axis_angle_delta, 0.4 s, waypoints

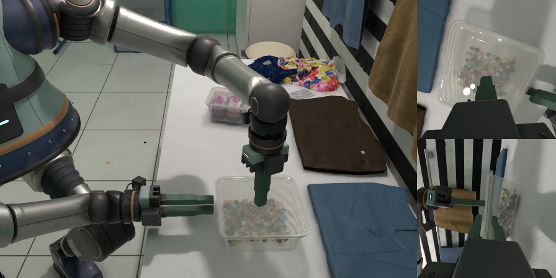R 414 264 67, 68 74 -1, -1 0 -100, 18. L 490 341 83, 1 0 -100, -33 -94 0, 0. Camera 840 -161 656, -58 58 -57, 71 71 0

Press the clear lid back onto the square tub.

right position: -0.6 -0.8 0.0
left position: -0.1 0.0 -2.3; rotation: 0.71 0.71 -0.03 0.3
